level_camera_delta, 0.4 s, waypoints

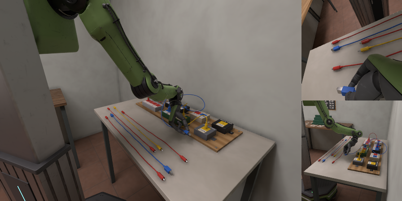R 161 388 596, 61 52 -60, -78 51 -35, 0, tips 15 38 124, 16 62 126, 7 44 64, -10 38 59. Base. Camera 1258, -1 36 93, 100 2 0

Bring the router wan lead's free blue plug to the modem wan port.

R483469487528531443500t505532483i507462480m500500500r500500500 B500500500
